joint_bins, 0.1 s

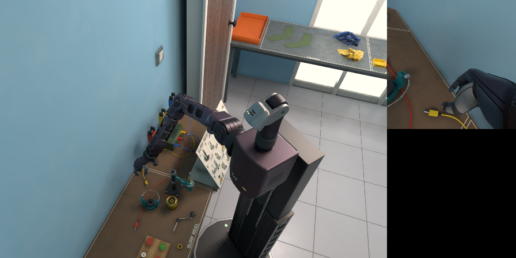R joints 12 78 -63 87 5 -14 105, 367 -454 99, 5 17 -98, 91 -41 -3, 14, tips 12 21 105, 13 59 105, 6 36 62, -8 34 55, -18 32 50. Torso joints 852. Base. Camera 568 374 1373, -35 -57 -74, -86 51 2

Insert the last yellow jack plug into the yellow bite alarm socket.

115 127 142 120 118 145 128 46 128 128 128 128 128 128 128 128 128 128 128 128 128 128 128 128 128 128 128
